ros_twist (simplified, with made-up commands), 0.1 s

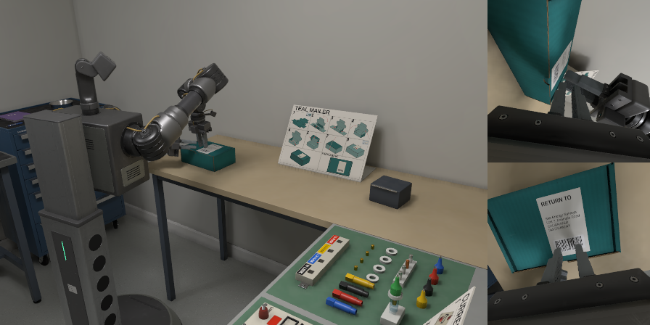R 571 -129 961, 14 -3 -99, -21 -98 0, 24. L 538 -97 966, 73 -66 -18, 18 -7 98, 12. Base. Camera -991 -1232 1607, 81 46 -37, 48 -88 -3

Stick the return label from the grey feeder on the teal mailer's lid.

right_twist: {linear: {x: 0.010, y: -0.093, z: 0.188}, angular: {x: 0.00, y: 0.00, z: 0.00}}
right_gripper: {position: 0.050}
left_twist: {linear: {x: 0.011, y: 0.181, z: 0.112}, angular: {x: 0.00, y: 0.00, z: 0.00}}
left_gripper: {position: 0.040}
cmd_vel: {linear: {x: 0.000, y: 0.000}, angular: {z: 0.00}}
